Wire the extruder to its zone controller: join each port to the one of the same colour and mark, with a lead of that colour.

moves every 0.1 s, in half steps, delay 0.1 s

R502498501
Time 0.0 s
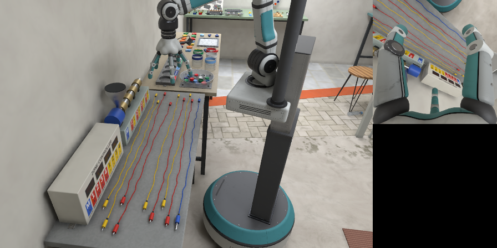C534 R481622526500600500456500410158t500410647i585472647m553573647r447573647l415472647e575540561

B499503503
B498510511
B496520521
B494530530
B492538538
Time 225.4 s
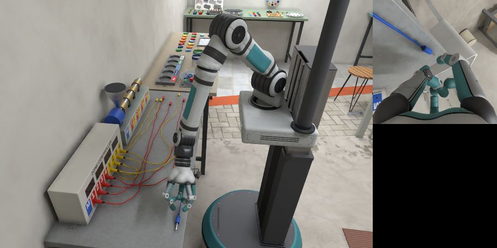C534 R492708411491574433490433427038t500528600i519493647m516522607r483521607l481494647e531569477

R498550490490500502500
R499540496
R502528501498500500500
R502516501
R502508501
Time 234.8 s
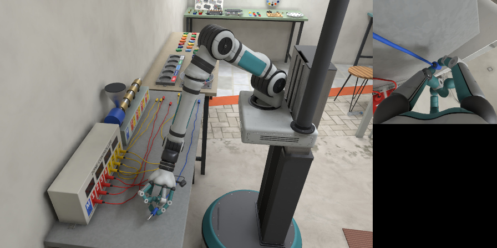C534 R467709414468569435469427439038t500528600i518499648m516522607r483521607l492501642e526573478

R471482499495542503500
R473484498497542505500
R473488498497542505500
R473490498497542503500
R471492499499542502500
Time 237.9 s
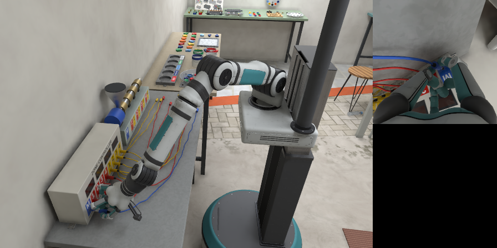C534 R423711415435576502424435503038t500528600i518499648m516522607r483521607l492501642e523596462

R493496504
R493496504
R495498503
R497498503
hold
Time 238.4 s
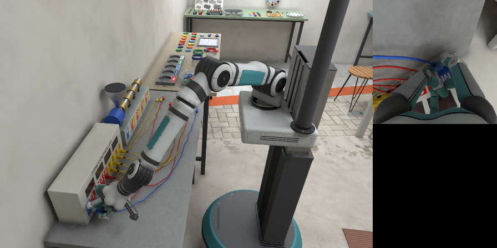C534 R421711415435576502424435503038t500528600i518499648m516522607r483521607l492501642e522597462

hold
R502496501
hold
hold
R499498502
R495496503
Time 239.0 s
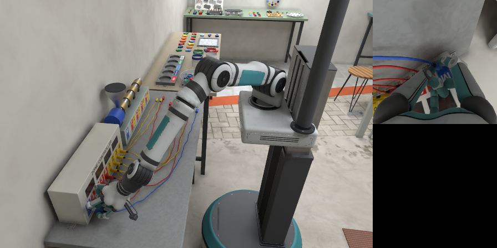C534 R420711415435576502424435503038t500528600i518499648m516522607r483521607l492501642e521597462

R491496504
R486494503
R484496504
R483496506
R483496506
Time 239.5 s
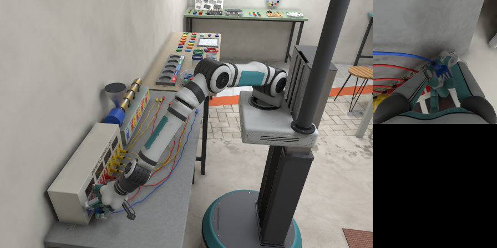C534 R418711415435576502424435502038t500528600i519495648m516522607r483521607l494497642e520599463

R484496504
hold
hold
Ri496501496l496498501
Ri509496499l490497500
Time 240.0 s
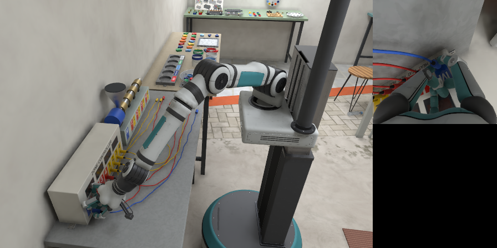C534 R417711415435576502424435503038t500528600i519494648m516522607r483521607l494496642e520599463

Ri509495499
Ri509496499l490498500
Ri501500499l489497500
Ri496502500l488497501
Ri494503500l486496503
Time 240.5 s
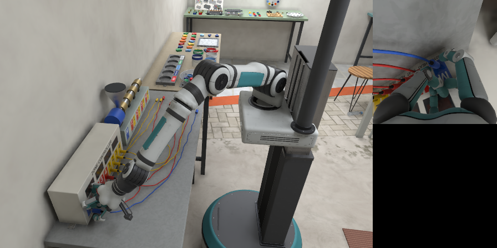C534 R416710415434575503425434504038t500528600i526491646m516522607r483519607l484494639e520600463

Rl482494506
Rl480492508
Rl482492507
Rl485494506
Rl487496506
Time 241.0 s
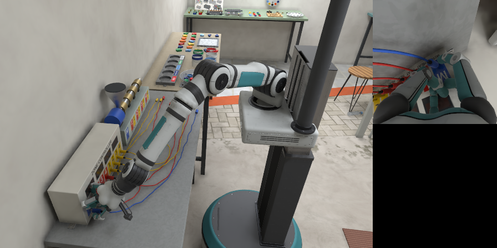C534 R416710414434575503425434503038t500528600i521493646m516522607r483520607l477490642e520599463

Rl490498505
R504504507500500500500l492500505
R511506503499504504500l493502505
R522506497499508506500l494503505
R531504492500510508500l494501504
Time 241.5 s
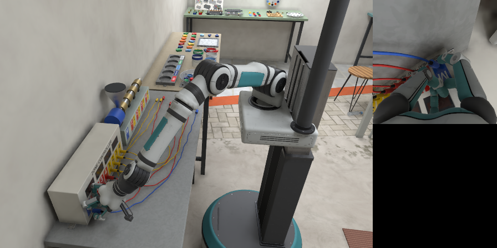C534 R418710414432574505427432506038t500528600i521493646m516522607r483521607l475494646e521599461

R527500493500508508500l498497501
R519498495501506506500l503495498
R510498500l505498498
Rl505501499
Rl503502501
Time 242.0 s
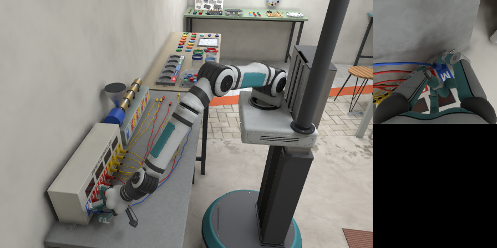C534 R422711413430571509430429509038t500528600i521493646m516522607r483521607l476491646e523599459

Rl502502501
Ri490503500l510504500
Rl510504500
Ri490503500l510503500
Ri488504497l511504498
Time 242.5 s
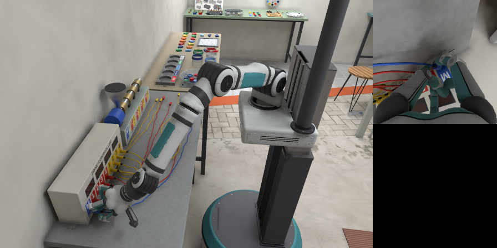C534 R422711413430571509430429509038t500528600i513495647m516522607r483521607l486495647e524599459

Rl510503497
Rl511504496
R502496501i489504494l515505493
Ri485505491l516505492
Ri481505487l518505489
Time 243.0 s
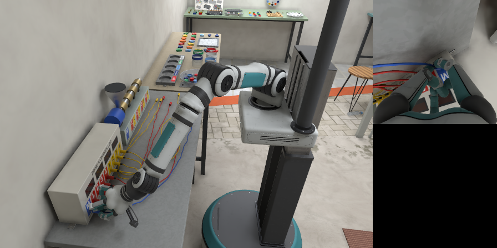C534 R422711413430571509430429509038t500528600i509498647m516522607r483521607l491498647e524599459

Ri479504486l520505486
Ri479502486l521504486
Ri479501486l521503486
hold
R498496500
R494496501
R489494505
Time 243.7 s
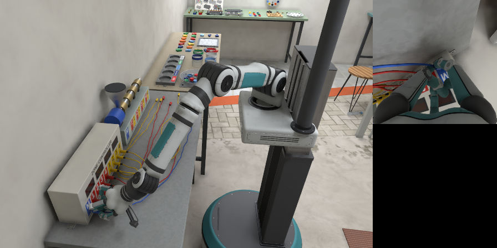C534 R422711413430571509430429509038t500528600i509498646m516522607r483521607l491498647e524599459

R481494507
R473496507
R469496508i492506495l508508493
R465496507i489511492l511513491
R463498507i486518489l513518489
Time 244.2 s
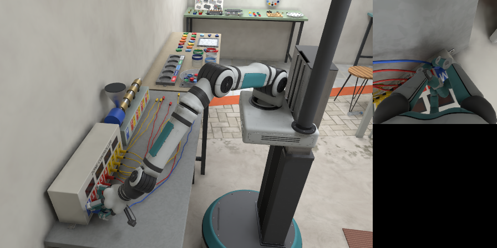C534 R420710413431571509429430509038t500528600i507491646m516522607r483521607l489490647e523601459

R463498509i487520488
Ri487520488
R477494508i487519487
hold
hold
R481494507
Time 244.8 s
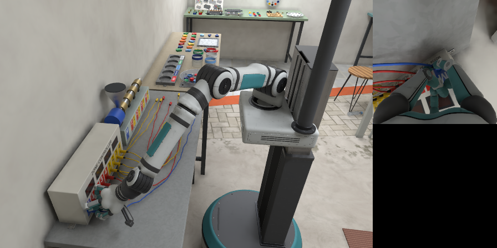C534 R418711413431572509429430509038t500528600i507497645m516522607r483521607l489495647e522602460

R489494507
R497494505
R505492503i496498499l514511490
R507490502i492494498l513511490
R507490502i489490497l513510489
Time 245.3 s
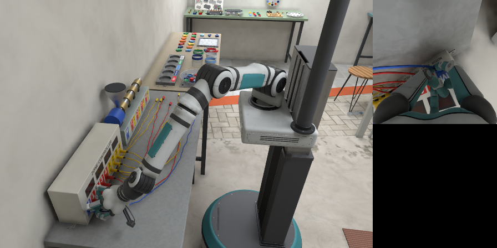C534 R420712413430571509429430509038t500528600i508503645m516522607r483521607l490502646e522601459

Ri483490493l512511489
Ri479491489l512510489
Ri478496486l509508492
Ri483503488
Ri499496497l496488507
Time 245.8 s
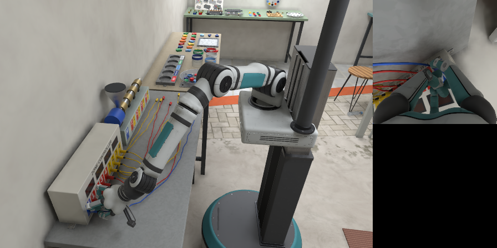C534 R420710412430571509430429509038t500528600i502492644m516522607r483521607l502515634e523600459

Ri508493501l491483508
Ri508492501l491484507
Ri509495501l489491505
Ri512499502l488491505
Ri508502502l486490506
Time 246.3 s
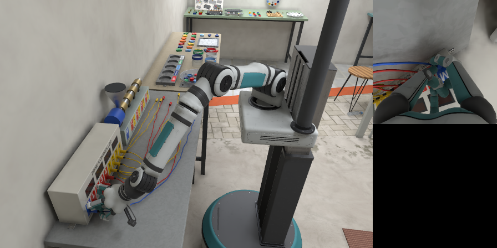C534 R421710413430571509430429509038t500528600i510486645m516522607r483521607l496500640e523600459

Rl485489507
Rl480489509
Ri501503500l489498504
Ri501504500l497503501
Ri502504500l503505499
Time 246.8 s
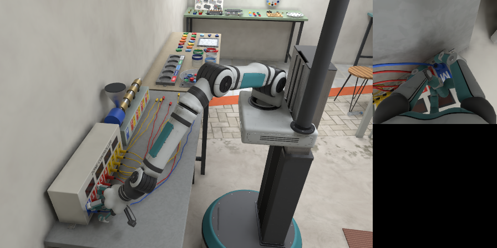C534 R420711413430571509430429509038t500528600i517489647m516522607r483521607l476489648e523600459

Ri501503500l504504498
Ri501502500
R505496503
R513490503l501501500
R527480508500502500500
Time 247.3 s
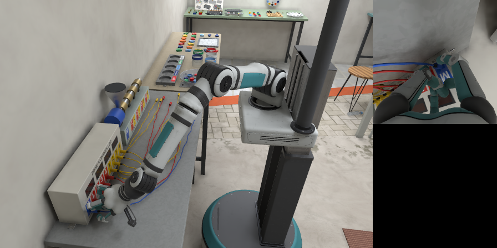C534 R421710413430571509430429509038t500528600i519493647m516522607r483521607l480493647e523599459

R544470526500508500500
R560466549500514498500
R566472574500518498500
R562480592500522498500
R556488602500526498500
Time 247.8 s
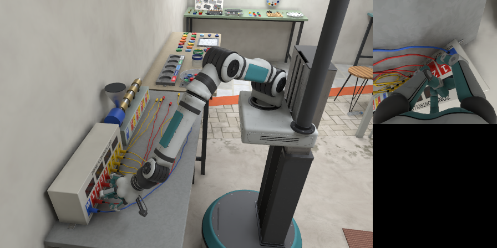C534 R435704426432571516431430517038t500528600i519493647m516522607r483521607l481494647e529582464

R551492607500528498500
R549494607500528498500
R549496607499526496500
R549498607499526496500
R547496608500528498500
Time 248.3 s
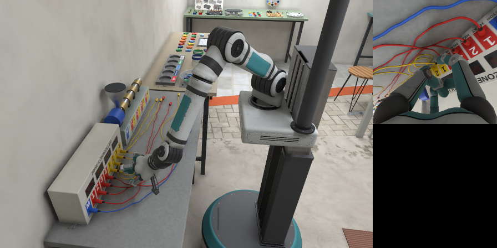C534 R449702455439573531435432534038t500528600i519493647m516522607r483521607l481494647e532571473

R549496607500528498500
R549498607500526498500
R547498606500526498500
R547498606500526498500
R549498605500526498500
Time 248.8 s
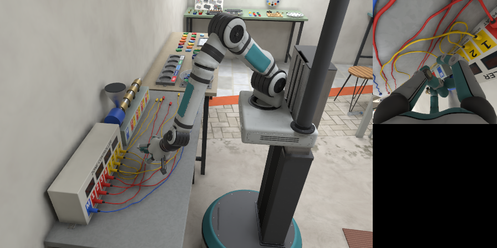C534 R461702485450575544445433550038t500528600i519493647m516522607r483521607l481494647e532564483

R549498605500526498500
R549498605500526498500
R549498607500526498500
R547498606500526498500
R547500606500526498500
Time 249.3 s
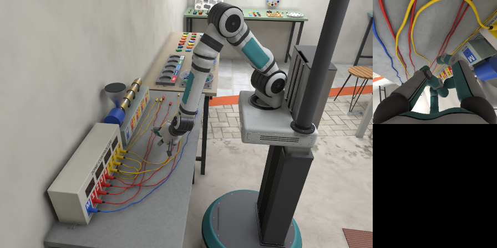C534 R475702515464576554458435563038t500528600i519493647m516522607r483521607l481494647e532559496

R549498605498528499500
R549498607498526499500
R547498608500526500500
R547500606500526500500
R549500605498526499500
